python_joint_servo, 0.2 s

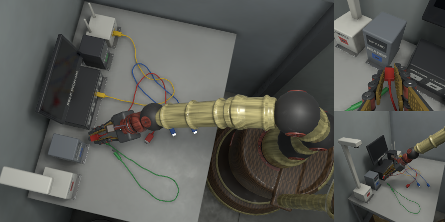R joints -14 2 20 107 56 12 104, 672 207 100, 62 33 -71, 58 -81 13, 20. Torso joints 27. Camera 393 317 1491, 6 -19 -98, -94 -33 0
arm.servo_j([-0.237, 0.033, 0.349, 1.863, 0.974, 0.217, 1.815])
arm.gripper.move(0.020)
torso.move(0.027)

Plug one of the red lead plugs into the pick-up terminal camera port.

arm.servo_j([-0.237, -0.005, 0.349, 1.933, 1.017, 0.081, 1.888])
arm.gripper.move(0.000)
